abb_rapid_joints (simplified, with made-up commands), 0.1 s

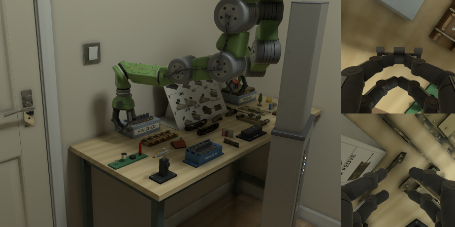R joints 60 -18 64 60 131 133 -137, 283 -541 136, 0 0 -100, -89 -46 0, 29, tips 18 -22 146, 18 23 147, -18 22 147, -18 -22 147. L joints -7 6 59 21 33 -104 53, 570 135 82, 1 0 -100, -97 -23 -1, 6, tips 18 12 146, 18 -10 146, -18 -5 146, -18 5 146. Torso joints 807. Base. Camera -281 1338 658, 43 -84 -33, -88 -47 3
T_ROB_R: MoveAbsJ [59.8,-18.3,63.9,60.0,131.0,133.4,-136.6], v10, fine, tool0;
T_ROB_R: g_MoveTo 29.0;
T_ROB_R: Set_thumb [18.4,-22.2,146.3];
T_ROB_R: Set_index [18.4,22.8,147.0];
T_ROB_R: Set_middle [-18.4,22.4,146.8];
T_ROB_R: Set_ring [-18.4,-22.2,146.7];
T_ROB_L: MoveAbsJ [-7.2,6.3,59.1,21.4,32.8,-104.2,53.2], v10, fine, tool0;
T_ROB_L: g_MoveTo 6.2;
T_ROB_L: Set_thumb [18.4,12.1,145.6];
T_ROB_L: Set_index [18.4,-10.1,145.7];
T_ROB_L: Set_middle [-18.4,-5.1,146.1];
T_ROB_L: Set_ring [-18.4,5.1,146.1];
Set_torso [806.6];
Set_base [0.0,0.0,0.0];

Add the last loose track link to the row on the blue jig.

T_ROB_R: MoveAbsJ [59.9,-18.3,63.7,60.1,131.2,133.1,-136.5], v10, fine, tool0;
T_ROB_R: Set_thumb [18.4,-22.5,146.3];
T_ROB_R: Set_index [18.4,22.7,147.0];
T_ROB_R: Set_middle [-18.4,22.5,146.8];
T_ROB_R: Set_ring [-18.4,-22.3,146.6];
T_ROB_L: MoveAbsJ [-9.4,-6.8,71.4,29.6,38.2,-114.7,40.7], v600, fine, tool0;
T_ROB_L: g_MoveTo 0.0;
T_ROB_L: Set_thumb [18.4,-2.7,138.4];
T_ROB_L: Set_index [18.4,12.2,134.3];
T_ROB_L: Set_middle [-18.4,18.0,132.7];
T_ROB_L: Set_ring [-18.4,-18.1,132.7];
Set_torso [807.7];
